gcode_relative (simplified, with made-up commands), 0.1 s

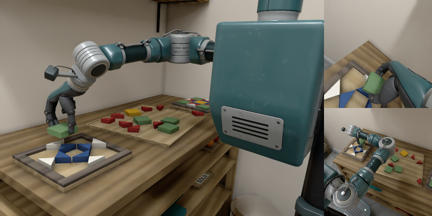R 539 185 88, 3 0 -100, 98 20 3, 57, tips 15 9 125, 24 81 126, 6 81 125, -10 41 61, -22 40 55. Base. Camera -108 494 330, 64 -73 -26, -74 -67 5

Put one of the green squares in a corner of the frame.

G91 G1 X-1.9 Y18.2 Z-5.1 A0.0 B0.0 C-0.6 S42.1
